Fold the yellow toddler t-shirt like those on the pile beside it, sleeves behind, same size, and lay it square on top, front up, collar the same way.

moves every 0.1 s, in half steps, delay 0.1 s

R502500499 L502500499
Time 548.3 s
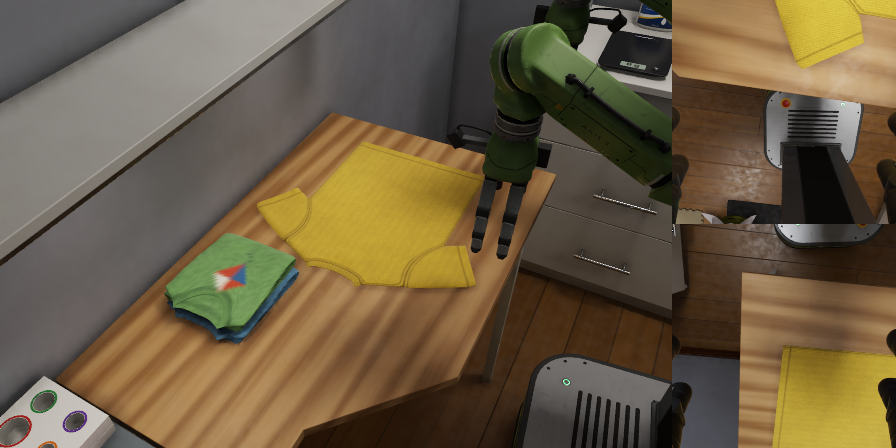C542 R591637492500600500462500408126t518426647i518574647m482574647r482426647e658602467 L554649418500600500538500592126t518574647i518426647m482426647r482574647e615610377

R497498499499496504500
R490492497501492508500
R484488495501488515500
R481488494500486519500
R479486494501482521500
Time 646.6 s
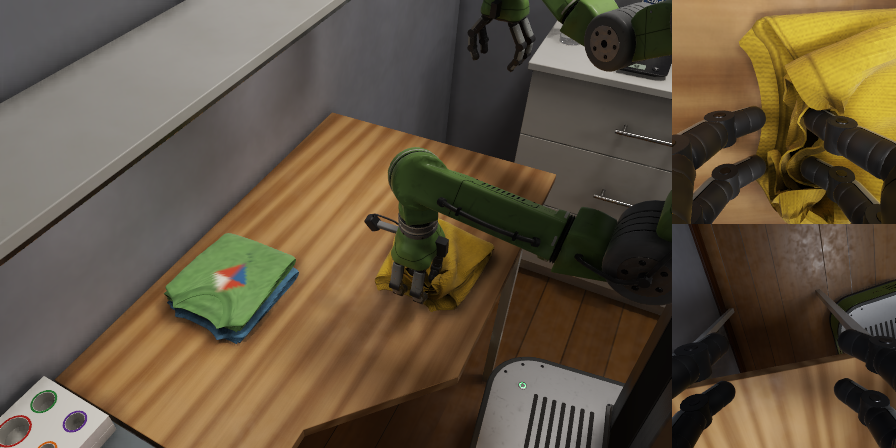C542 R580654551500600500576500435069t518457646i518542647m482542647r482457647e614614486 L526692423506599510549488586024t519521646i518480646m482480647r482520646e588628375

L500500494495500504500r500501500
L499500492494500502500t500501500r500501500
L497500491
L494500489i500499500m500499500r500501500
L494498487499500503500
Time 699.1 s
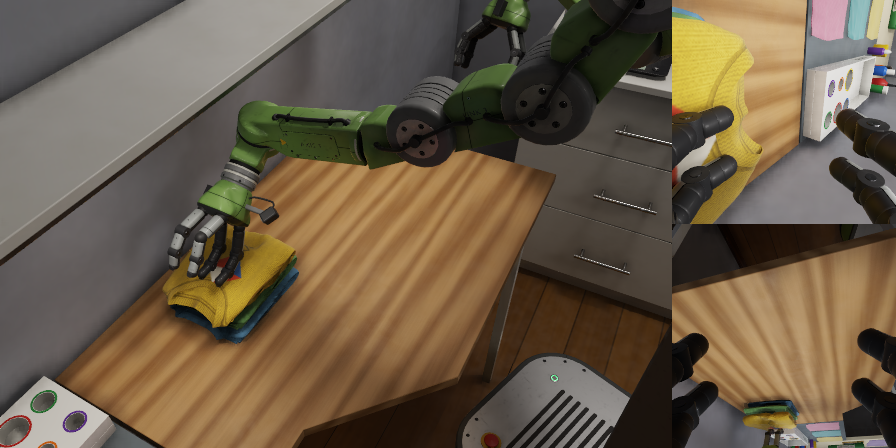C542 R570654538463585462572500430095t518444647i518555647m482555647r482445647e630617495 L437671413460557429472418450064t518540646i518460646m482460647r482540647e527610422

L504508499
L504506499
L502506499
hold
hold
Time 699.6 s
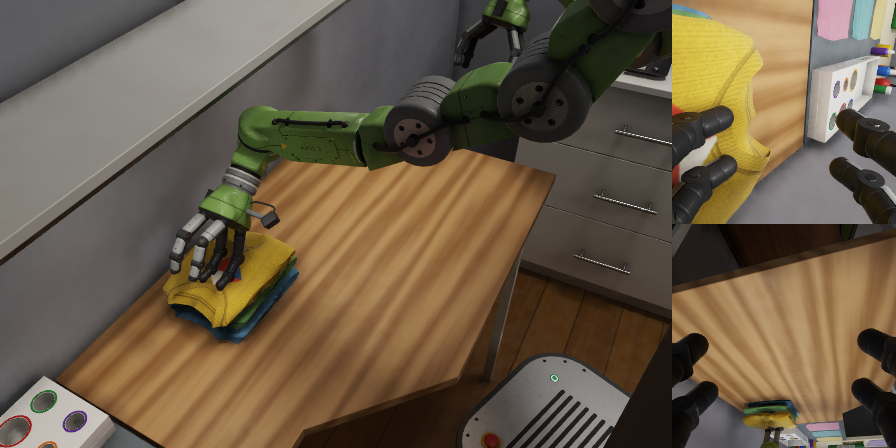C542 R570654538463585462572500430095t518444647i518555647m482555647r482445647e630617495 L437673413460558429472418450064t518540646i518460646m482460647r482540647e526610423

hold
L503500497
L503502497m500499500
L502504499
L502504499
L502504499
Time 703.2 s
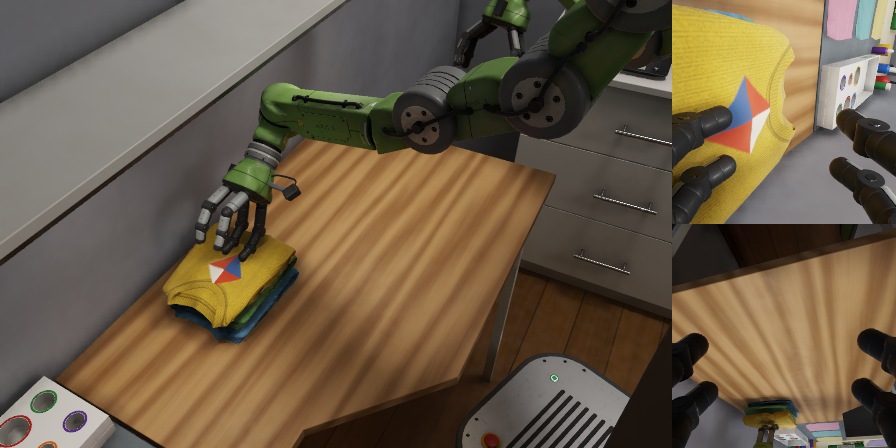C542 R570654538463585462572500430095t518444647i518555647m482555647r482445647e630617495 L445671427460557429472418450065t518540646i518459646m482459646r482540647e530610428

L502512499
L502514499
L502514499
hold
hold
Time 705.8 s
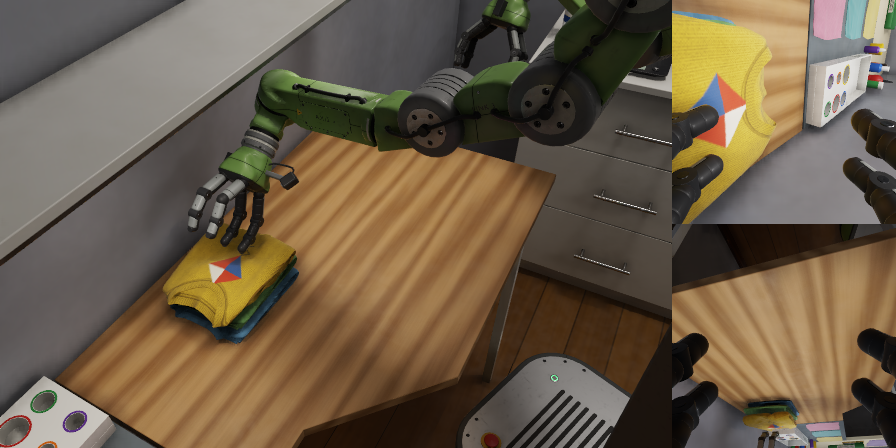C542 R570654538463585462572500430095t518444647i518555647m482555647r482445647e630617495 L445663426460557429471418450085t518551647i518449647m482449647r482551647e531610427

L532490506497502503500t500501500i500498500m500498500r500502500
L544492506t500506500i500494500m500494500r500506500
L551490508497500503500t500501500i500498500m500498500r500502500
L559492512497502503500t500506500i500494500m500494500r500506500
L561492511t500501500i500499500m500499500r500501500
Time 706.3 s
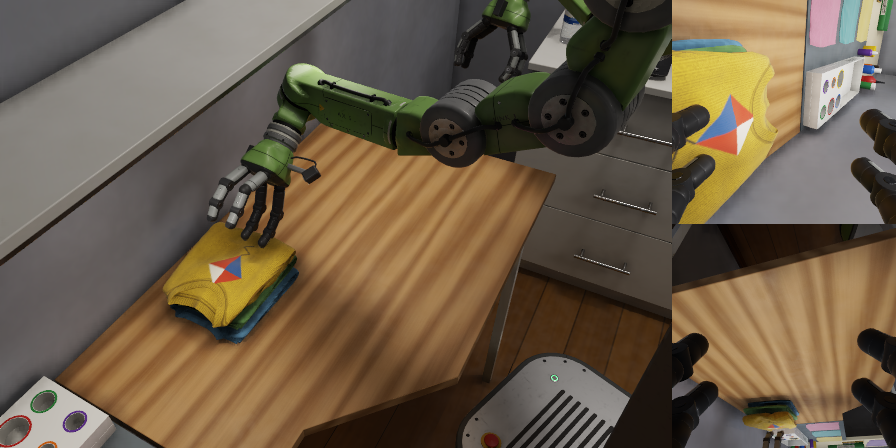C542 R570654538463585462572500430095t518444647i518555647m482555647r482445647e630617495 L454661428457555428472417452095t518556647i518444647m482444647r482556647e539613425

L561492511497500503500t500506500i500494500m500494500r500506500
L561492511t500501500i500498500m500498500r500502500
L556494510498500501500t500506500i500493500m500493500r500507500
L551494508t500502500i500498500m500498500r500502500
L546492505500500500500t500506500i500494500m500494500r500506500
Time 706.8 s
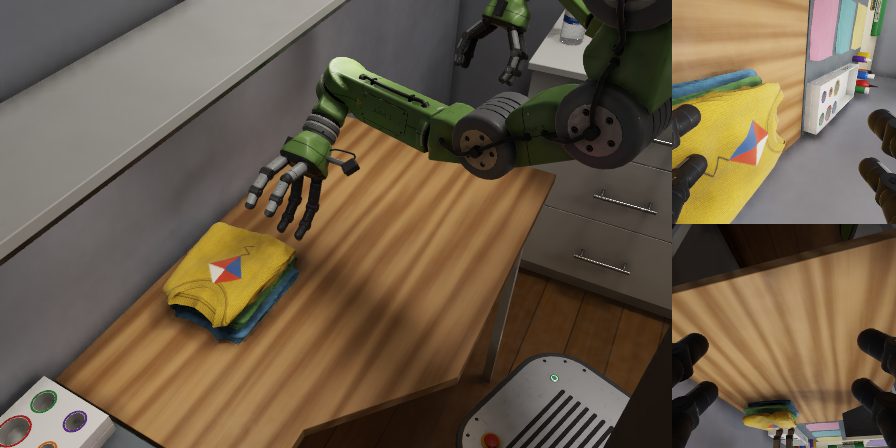C542 R570654538463585462572500430095t518444647i518555647m482555647r482445647e630617495 L469659431455553428473416454109t518563647i518437647m482437647r482563647e550616421

L544492506t500502500i500498500m500499500r500502500
L540492505503500501500t500505500i500495500m500495500r500505500
L540494505t500501500i500499500m500498500r500502500
L537492504502502499500t500504500i500496500m500496500r500504500
L537494504501502497500t500502500i500498500m500498500r500502500
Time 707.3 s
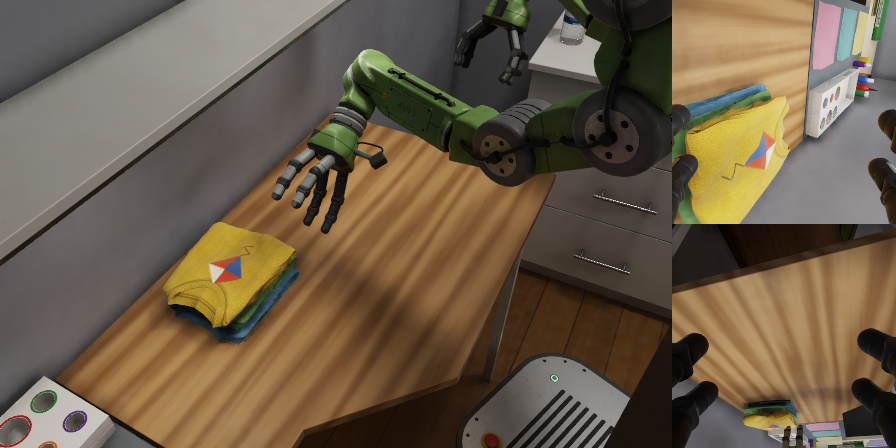C542 R570654538463585462572500430095t518444647i518555647m482555647r482445647e630617495 L479658433454554430474416453119t518568647i518432647m482432647r482568647e557617417

L535492503504500499500t500503500i500497500m500497500r500503500
L535494503504500499500t500502500
L533494504504500499500t500502500i500498500m500498500
L530494502503500497500t500502500i500498500m500498500r500501500
L530494500503500497500t500501500m500499500r500501500
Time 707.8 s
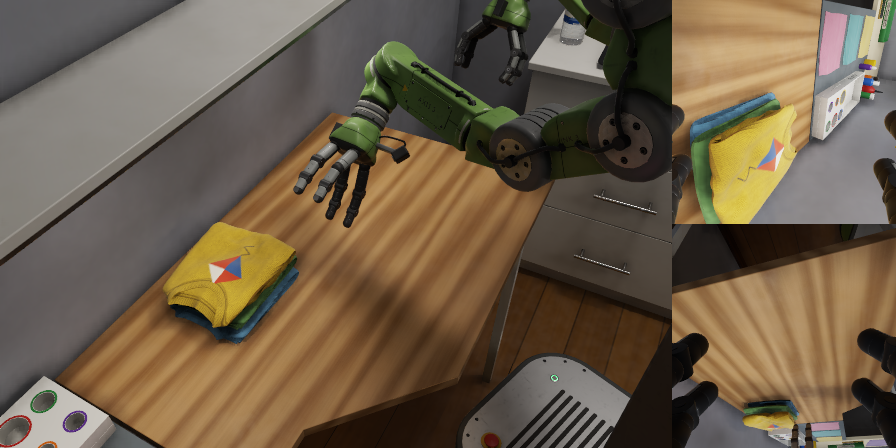C542 R571654538463585462572500430095t518444647i518555647m482555647r482445647e629617495 L488656435454557432472418451126t518572647i518428647m482428647r482572647e561616414

L528494503504500499500t500501500m500499500r500501500
L528494501504500499500r500501500
L526494502
L523494500504500499500
L523496500i500499500
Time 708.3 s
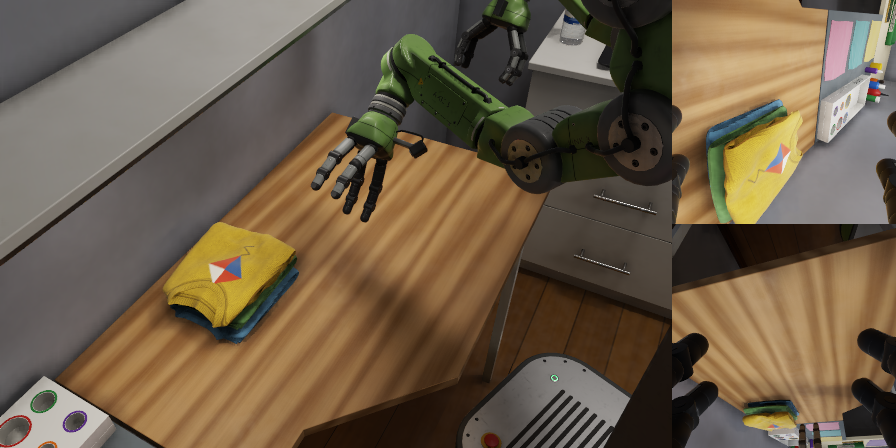C542 R571654538463585462572500430095t518444647i518555647m482555647r482445647e629617495 L496655436454560434470420448126t518574647i518427647m482426647r482574647e565615411

L521496499
L517496501501500497500
L510498499
hold
hold
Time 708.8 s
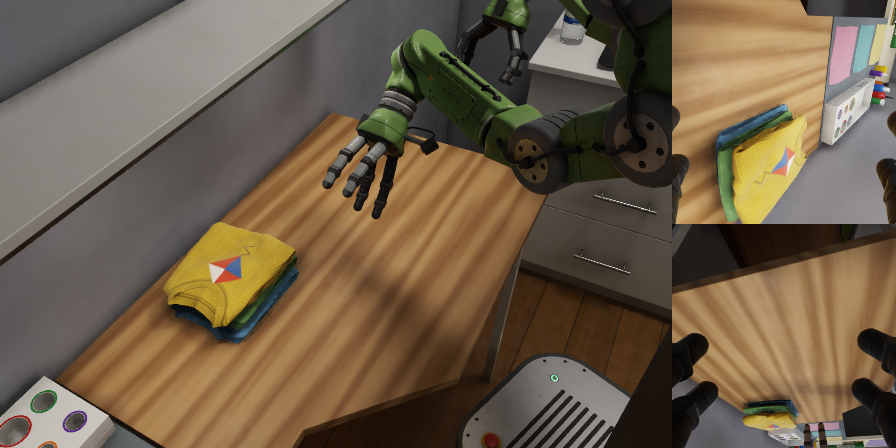C542 R571654538463585462572500430095t518444647i518555647m482555647r482445647e629617495 L500654436455562435469421447126t518574647i518426647m482426647r482574647e566614409

hold
hold
hold
hold
hold
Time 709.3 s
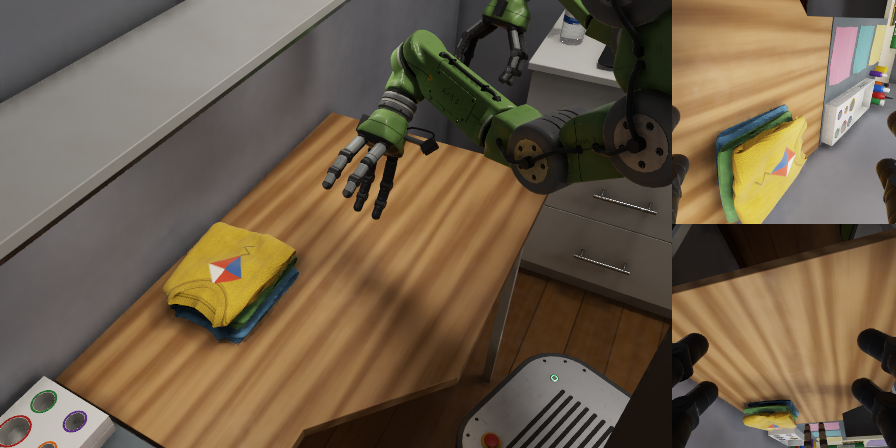C542 R570654538463585462572500430095t518444647i518555647m482555647r482445647e629617495 L500654436455561435469421447126t518574647i518426647m482426647r482574647e566614409

hold
hold
hold
hold
hold
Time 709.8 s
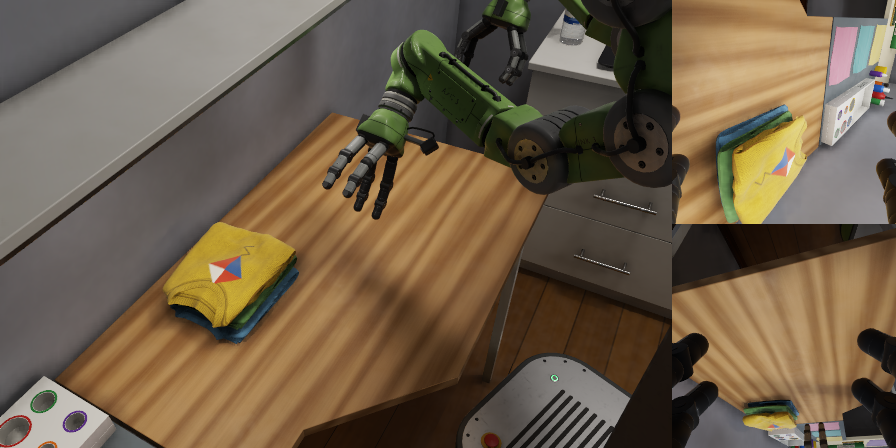C542 R571654538463585462572500430095t518444647i518555647m482555647r482445647e629617495 L500654436455561435469421447126t518574647i518426647m482426647r482574647e566614409

done
